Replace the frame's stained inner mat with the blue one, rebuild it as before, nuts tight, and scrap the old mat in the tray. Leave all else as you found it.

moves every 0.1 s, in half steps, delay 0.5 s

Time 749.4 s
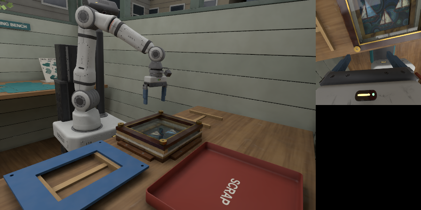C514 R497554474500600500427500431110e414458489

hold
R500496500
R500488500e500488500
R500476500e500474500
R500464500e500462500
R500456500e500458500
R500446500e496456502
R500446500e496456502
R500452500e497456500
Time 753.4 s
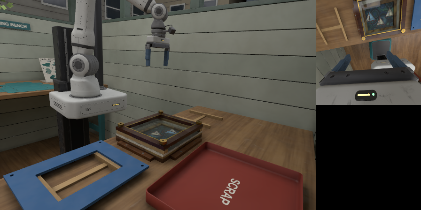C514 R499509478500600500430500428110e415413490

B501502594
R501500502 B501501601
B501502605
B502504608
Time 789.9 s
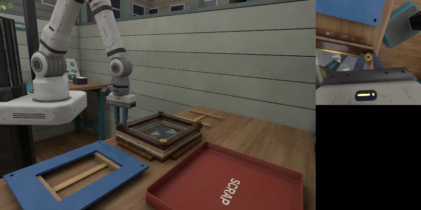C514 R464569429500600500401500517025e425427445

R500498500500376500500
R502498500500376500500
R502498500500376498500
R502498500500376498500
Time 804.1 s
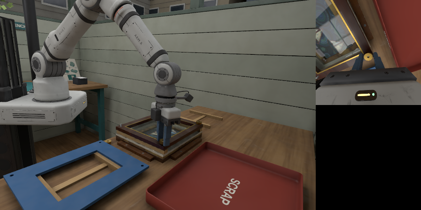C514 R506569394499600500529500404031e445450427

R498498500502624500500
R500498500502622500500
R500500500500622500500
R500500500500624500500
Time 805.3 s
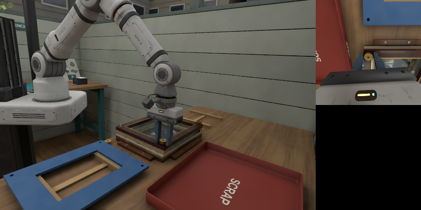C514 R507569394500600500432500573031e444450427

R498498500500376500500
R498498500500376500494
R498498500500376500500
R500498500498376500500
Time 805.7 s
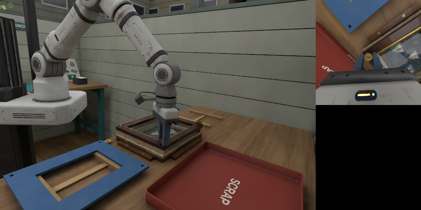C514 R507569394500600500449500586025e445450427

R500498500498376500500
R500498500500376500500
R500498500500378500500
R500498500498378500500
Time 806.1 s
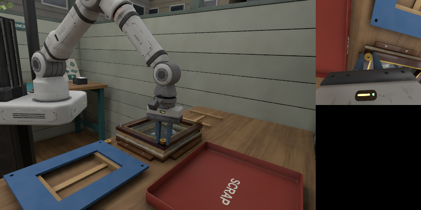C514 R507569394500600501403500525025e445450427

R500498500498376500500
R500498500498376500500
R500498500498376500500
R500498500498376500500
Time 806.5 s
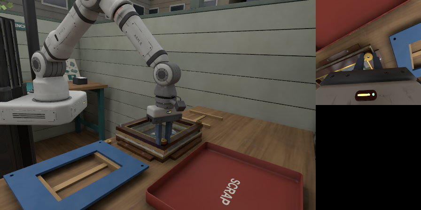C514 R506569394500600501420500440025e445450427

R500498500498376500500
R500498500498376500500
R500498500498376500500
R500498500498376500500
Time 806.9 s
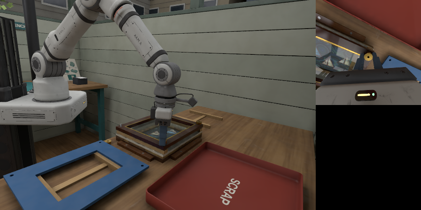C514 R506569394500600500497500400025e445450427

R500498500498376500500
R500498500500376500500
R500498502500376500500
R500498502500376500500
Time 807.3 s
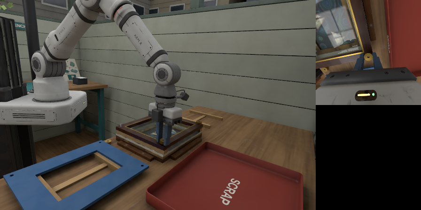C514 R506569394500600500583500444025e445450427

R500498502500386500500
R500498500500426500500
hold
hold
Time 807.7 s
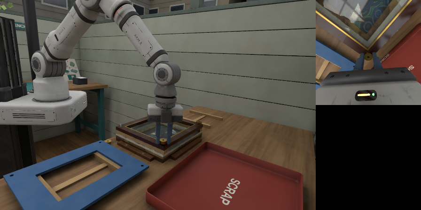C514 R507569394500600500598500519025e445450427

hold
hold
hold
hold
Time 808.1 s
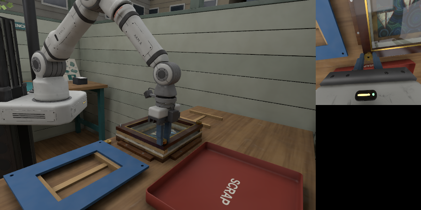C514 R507569394500600500565500576025e444450427

hold
R498496500500550500510
R498498500500600500506
R498498500500620500500
R500496500500622500500
R500498500500624500500
R500500500500624500500
R498500502500624500500
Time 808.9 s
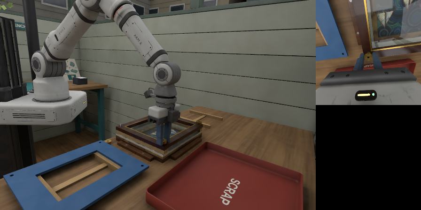C514 R507569394500600500575500567025e444450427

R500500502500624500500
R500500500502624500500
R500500498502624500500
R498500498500624500500
